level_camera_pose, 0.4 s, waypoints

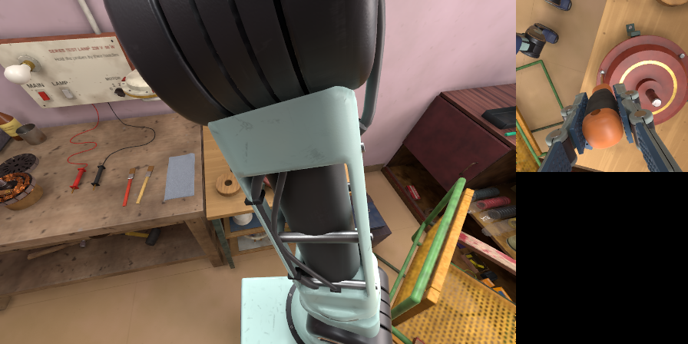R 109 442 420, 0 100 -1, -69 1 72, 31. Base. Camera 668, 0 78 62, 100 0 0
R527610355500600499431501572031 B500500500

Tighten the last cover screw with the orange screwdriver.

R528610355500600499400500491001
